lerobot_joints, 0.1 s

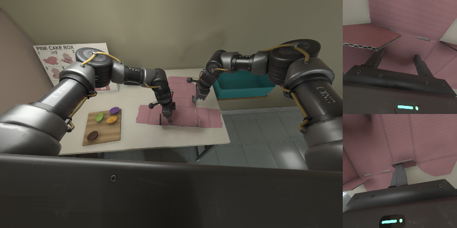R joints 86 15 -117 73 -52 9 62, 586 -124 58, 1 19 -98, 100 -2 0, 0. L joints 79 7 -114 83 -54 -5 75, 493 28 16, 0 -17 -99, 100 -1 0, 80. Torso joints 823. Base. Head 3 60. Camera 113 3 682, 50 3 -87, 5 -100 0
{"right_j1.pos": 85.6, "right_j2.pos": 14.7, "right_j3.pos": -117.2, "right_j4.pos": 72.6, "right_j5.pos": -51.9, "right_j6.pos": 9.3, "right_j7.pos": 62.2, "right_grip.pos": 0, "left_j1.pos": 79.0, "left_j2.pos": 6.6, "left_j3.pos": -114.4, "left_j4.pos": 83.0, "left_j5.pos": -53.9, "left_j6.pos": -5.4, "left_j7.pos": 75.2, "left_grip.pos": 73, "t1.pos": 823.1, "forward.pos": 0.0, "left.pos": 0.0, "turn_left.pos": 0.0, "pan.pos": 2.9, "tilt.pos": 60.1}

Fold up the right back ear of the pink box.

{"right_j1.pos": 82.2, "right_j2.pos": 11.7, "right_j3.pos": -117.4, "right_j4.pos": 67.3, "right_j5.pos": -49.9, "right_j6.pos": 9.6, "right_j7.pos": 60.8, "right_grip.pos": 1, "left_j1.pos": 77.7, "left_j2.pos": 6.3, "left_j3.pos": -115.1, "left_j4.pos": 81.3, "left_j5.pos": -52.6, "left_j6.pos": -5.4, "left_j7.pos": 73.5, "left_grip.pos": 73, "t1.pos": 822.1, "forward.pos": 0.0, "left.pos": 0.0, "turn_left.pos": 0.0, "pan.pos": 2.9, "tilt.pos": 60.1}
